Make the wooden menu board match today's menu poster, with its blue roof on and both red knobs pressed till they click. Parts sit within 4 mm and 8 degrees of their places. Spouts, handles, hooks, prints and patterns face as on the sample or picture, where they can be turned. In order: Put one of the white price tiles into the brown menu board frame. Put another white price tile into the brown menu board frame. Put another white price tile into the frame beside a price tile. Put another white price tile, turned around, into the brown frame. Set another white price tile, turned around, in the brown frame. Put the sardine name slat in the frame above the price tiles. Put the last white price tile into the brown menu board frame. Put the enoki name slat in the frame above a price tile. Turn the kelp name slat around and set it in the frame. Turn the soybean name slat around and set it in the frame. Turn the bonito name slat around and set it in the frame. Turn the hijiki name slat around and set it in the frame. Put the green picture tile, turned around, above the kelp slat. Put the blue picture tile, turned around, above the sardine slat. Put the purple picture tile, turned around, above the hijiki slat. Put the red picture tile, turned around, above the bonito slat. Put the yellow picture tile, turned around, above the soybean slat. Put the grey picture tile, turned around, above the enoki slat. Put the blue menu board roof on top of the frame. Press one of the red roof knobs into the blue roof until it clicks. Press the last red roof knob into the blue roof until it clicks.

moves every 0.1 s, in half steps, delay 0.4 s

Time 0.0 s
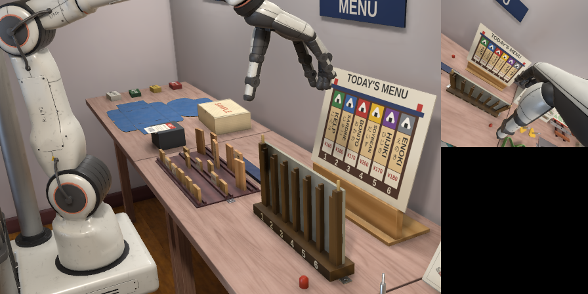C521 R532571525501600499592500540136t521485675i530648677m506649678r482650673l460647646e402529515

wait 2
Ri501500500m501500500r500485502l500497502
Ri503500500m502500500r501441491l502469509
Rm503500500r502418458l509424494
Ri502501500r503434425l510416453
Rr502473443l505453435
Rr501495474l502490452
Rl500500485
Rr501500497l501500497
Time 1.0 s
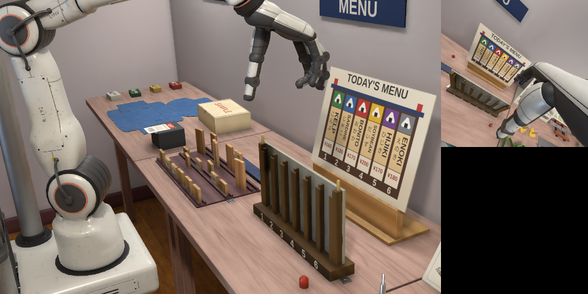C521 R532571525500600499592500540136t521485675i533648677m508649678r484570643l467583648e402529515

Rr501500497l501500497 B497503500
Rr500500497l500501496 B488512500
Rr500500497l500500498 B476523500
Rl500500499 B467533500
R492496502r500501498 B462538500
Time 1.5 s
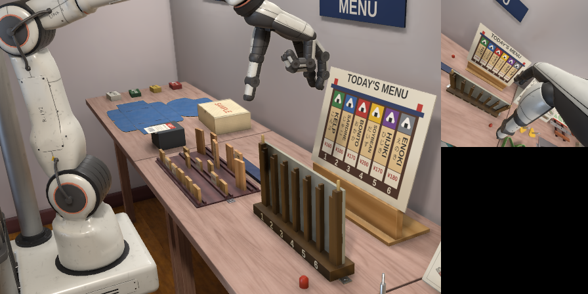C521 R532571525501600499592500540136t521484675i533648677m509649678r486556599l470555588e402529515

B462538500
B467534500
B474527500
B484516500
hold
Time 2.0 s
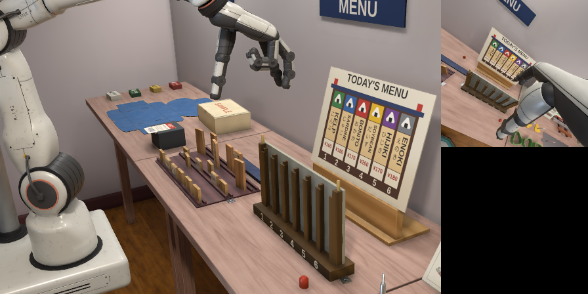C521 R511571533500600499592500540136t521484675i533648677m509649678r486557595l470555585e385529522

hold
hold
hold
hold
hold
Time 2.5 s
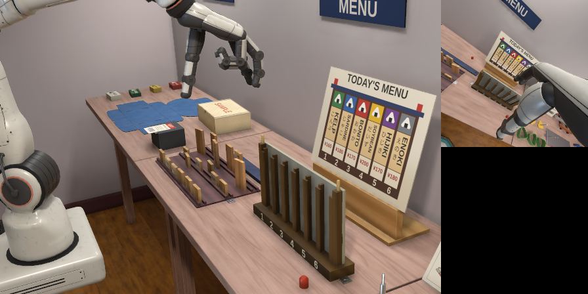C521 R498571538501600499592499540136t521484675i533648677m509649678r486557594l470555585e369530528

hold
R493514512500496500500t500502501i500498501m500498500
R484530528500492500500t500507502i500492501m500493500
R476548544500486500500t500512501i500488500m500488500
R471560557500482500500t500513501i501489500m500488500
R468568562500480500500i501490500m500488500
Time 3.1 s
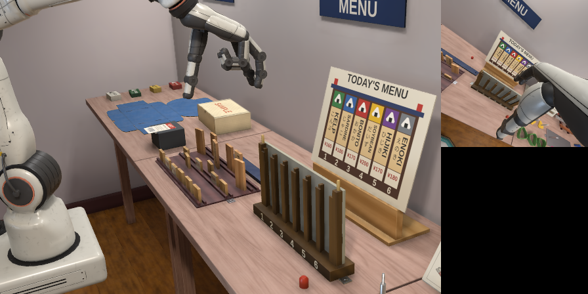C521 R499571537500600499592500540136t521484675i533648677m509649678r486557594l470555585e370529528

R467572564502480501500i500488500m500488500
R467572564503480499500i500489500m500488500
R467572564503480499500t500502498i500490500m500488500
R465572563502480501500t500508499i500489500m500488500
R465570563502480501500t500510500i500489500m500488500
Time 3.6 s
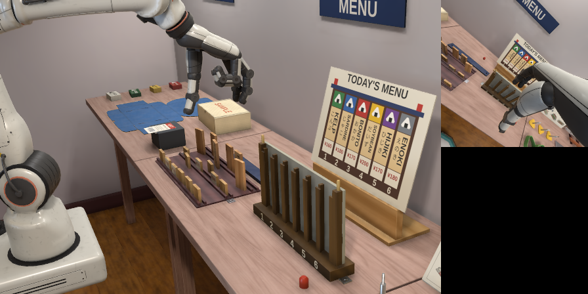C521 R493585550500600499586501552112t521500679i534632678m509633678r486557594l470555585e364530527

R467570564503480499500t500511500i500488500m500488500
R467570564503480499500t500511500i500488500m500488500
R468568562502480501500t500511500i500487500m500488500
R471564557502482501500t500511500i500487500m500488500
R477550545504486500500t500511500i500494500m500494500
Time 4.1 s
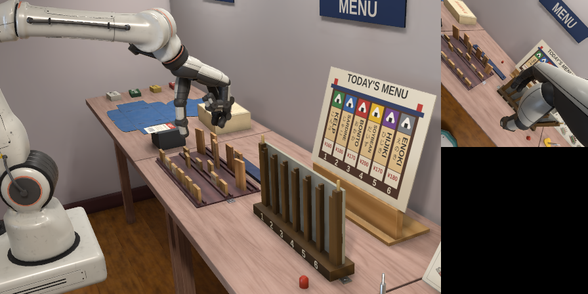C521 R484605568500600499574501567083t521508677i534613678m509613678r486557594l470555585e361531523

R482536531504490500500t500511500i500495500m500495500
R491516516503494499500t500512500m500496500
Rt500512500
R501498498t500504499i500497499m500497499r500500499
Rt501512497i499493498m500493498r500500496l500501497
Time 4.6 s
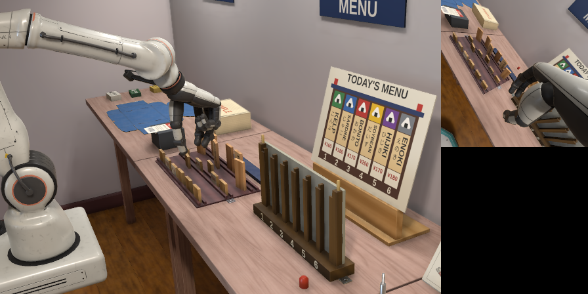C521 R475623584500600499561501579045t522528677i534593678m509594678r486557594l470555585e366530521

Rt500501500i500500499m501500500r500500499l501500500
Rt500507499i500498499m500498499r500500499l501500499
Rt499497501i500504501m500504501r500500502l500500502
Rt499499501
R501498498i500503501l500500501
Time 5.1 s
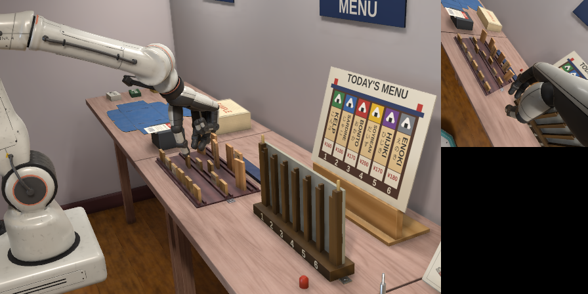C521 R475625586500600500559500580026t522541676i533588677m509588677r486557593l470555584e367530521

hold
hold
hold
R503510515500504500500
R506522535500510500500
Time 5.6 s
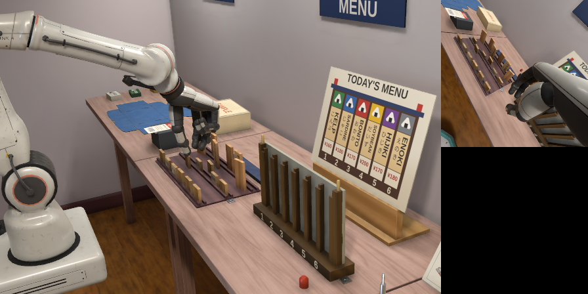C521 R475624586500600500559500580027t521542677i533591678m509591678r486557594l470556585e367530521

R507536557500516500500
R511544570500520500500
R513548576501522498500
R511546575501522498500
R509536567502518497500
R506528554502514497500
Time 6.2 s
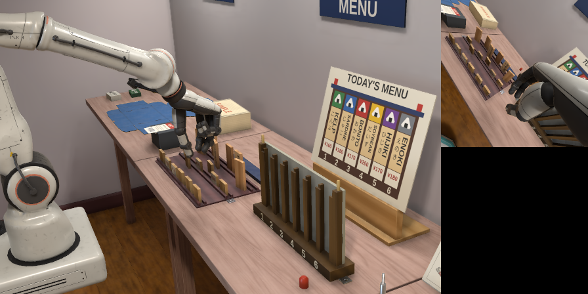C521 R476630595499600500566501575027t521542677i533591678m509591678r486557594l470555585e371529522

R505524544504512497500
R506524542504512497500
R508528548501514498500
R508534555501516498500
R510538560501518498500
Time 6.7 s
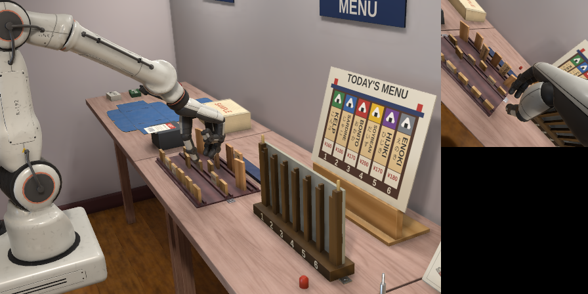C521 R479641612500600499578501563027t521542677i533591678m509591678r486557594l470555585e385529529

R510540568501518498500
R511542570501520498500
R509534558501516498500
R507524541501512498500
R504508518
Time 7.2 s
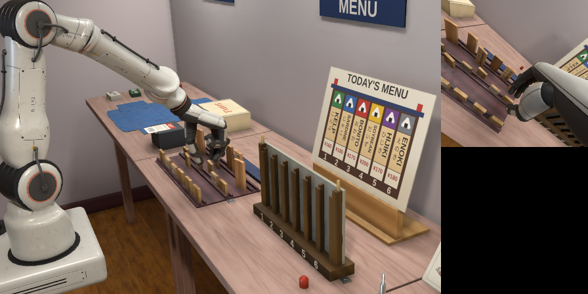C521 R482650628500600500586500550027t521543677i533591678m509591678r486557594l470555585e395530540

hold
hold
R501498498
R500502500t500502500i500497500m500498500
R505516507t500505499i500498500r500500499
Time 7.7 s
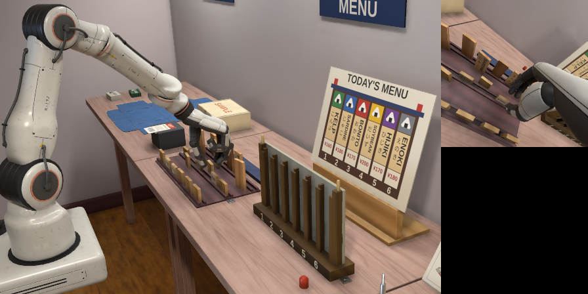C521 R483658640500600500591500541027t521543677i533591678m509591678r486557594l470555585e403535553

R508530514t500502500r499500500
R509540517i500499500m500499500
R506542510501502498500
R503538504
R501532498t500503500i500498500m500498500r501500500
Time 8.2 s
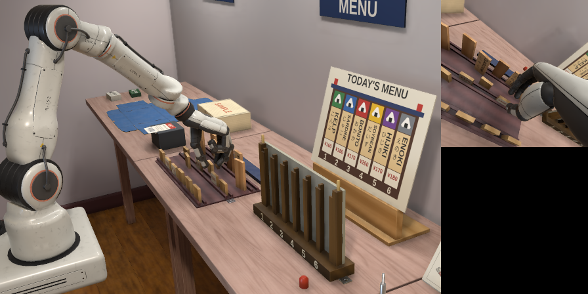C521 R484660641500600500591500541022t521546676i533589678m509589678r486557594l470555585e404535555

R499518497t500505500i500495500m500495500
R499508497t500505500
Rt500505500i500495500m500495500
Rt500505500i500495500m500495500
Rt500505500i500495500m500495500
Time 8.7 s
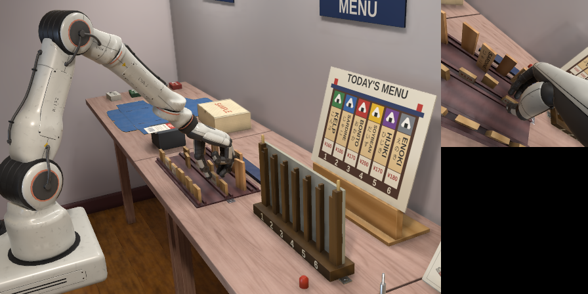C521 R485671643501600500592499540019t521547677i533587678m509587678r486557594l470555585e409540561

Rt500501500i500499500m500499500
Rt501507498i499498499m500498499r500500499l500500499
Rt501513495i499495497m500496497r500500496l501500496
Rt501516494i499493497m499493496l501501496
R498498495t501514495r500500496l501501496
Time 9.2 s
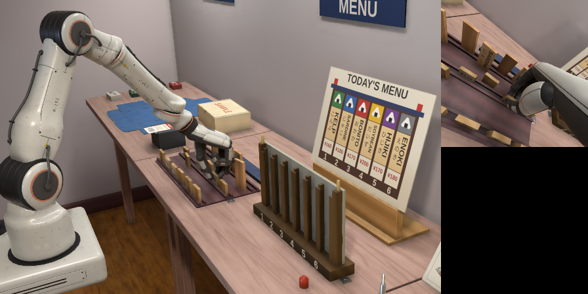C521 R485671644501600500592499540007t521552678i534580679m509580678r486557594l470555585e409540562

Ri498492498r499500496l501501496
Rr499500496
Rr500501496l500501497
Rr500501496l500501497
R499486497
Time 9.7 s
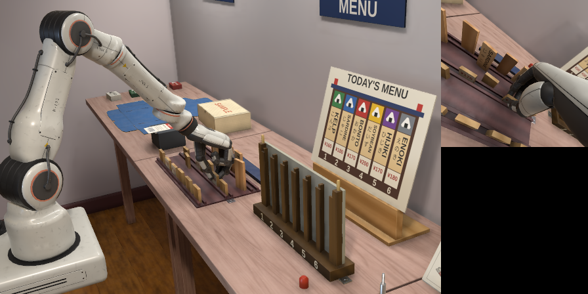C521 R485671643501600500592499540005t521554676i534580678m508580677r486557588l470557579e409540562

R499464497r500501497l500501497
R503440486
R510424466r499502498l500501498
R515418449
R518416439
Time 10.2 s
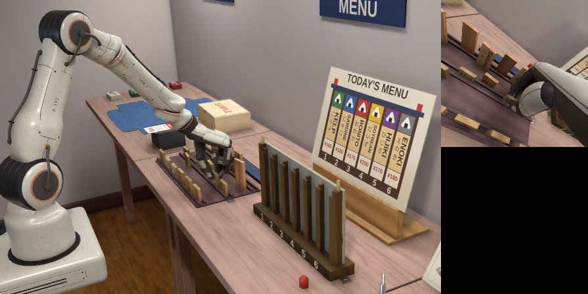C521 R485669643501600500592499540005t521554676i533580678m508580677r486558583l470558575e409540561

R521418434r500502498
R523420430500500500500
R524420429
R526420430
R530424430
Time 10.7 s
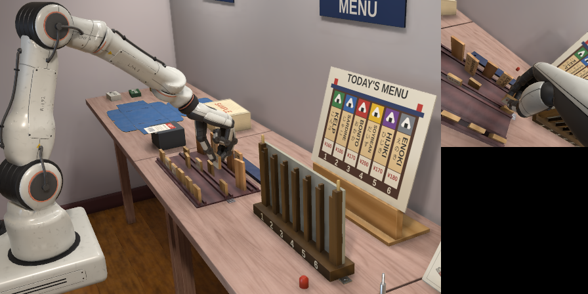C521 R489649632502600501592498540005t521554676i533580678m508580677r486560580l469559572e401533548

R534430427498500499500
R543434423
R550444423500500500500
R560456421500500500500
R566470422
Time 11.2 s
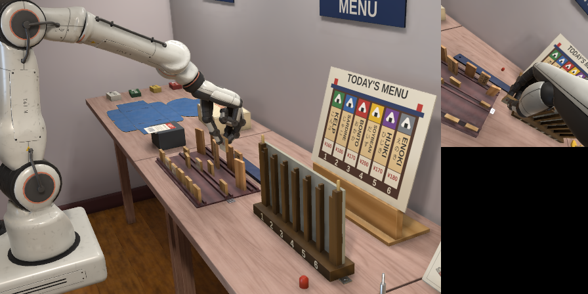C521 R496628613502600501592498540005t521554676i533580678m508580677r486561579l469559572e392529534

R572484428499500497500
R575500436
R567508450
R553512467
R532508484
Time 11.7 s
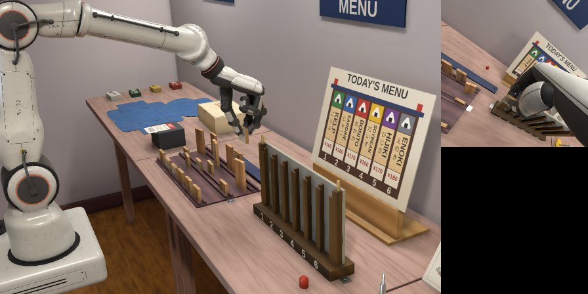C521 R512616592502600502592497540005t521554676i533580678m508580677r486561579l469559572e390529531

R512504491
hold
hold
hold
hold
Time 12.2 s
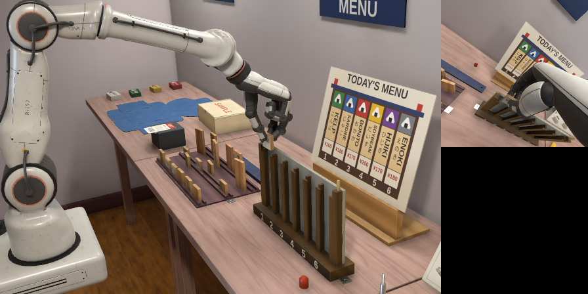C521 R526618583502600502591497540005t521554676i533580678m508580677r486561579l469559572e400530533

hold
R499498502
hold
R497498501
hold
hold
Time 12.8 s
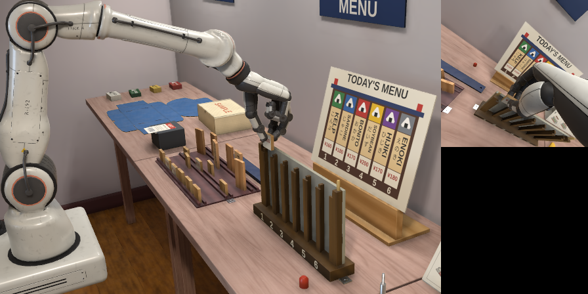C521 R526618583503600501592497540005t521554676i533580678m508580677r486561579l469559572e400530533

R503502499502502501500
R506504501504502500500
R506508501
R503510499
R498512499
